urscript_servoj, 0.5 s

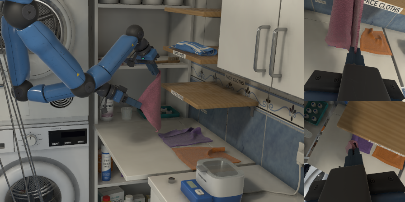R joints -23 35 97 3 -94 -9, 659 45 341, 54 29 -79, 53 -85 5, 3. L joints -27 -2 108 -24 -45 30, 580 34 195, 89 -13 -44, -11 -99 8, 3. Torso joints 804. Base. Camera -9 -1657 677, 35 90 -25, 94 -35 3
servoj([-0.4040, 0.6073, 1.6977, 0.0547, -1.6410, -0.1506]) # right
rq_move(247) # right
servoj([-0.4679, -0.0427, 1.8793, -0.4132, -0.7804, 0.5302]) # left
rq_move(248) # left
set_torso([0.804])
set_base([0.000, 0.000, 0.0000])

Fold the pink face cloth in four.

servoj([-0.3702, 0.5942, 1.6895, 0.0432, -1.6368, -0.2911]) # right
rq_move(241) # right
servoj([-0.4286, -0.0580, 2.0561, -0.1646, -1.0397, 0.2723]) # left
rq_move(255) # left
set_base([0.000, 0.000, -0.0001])
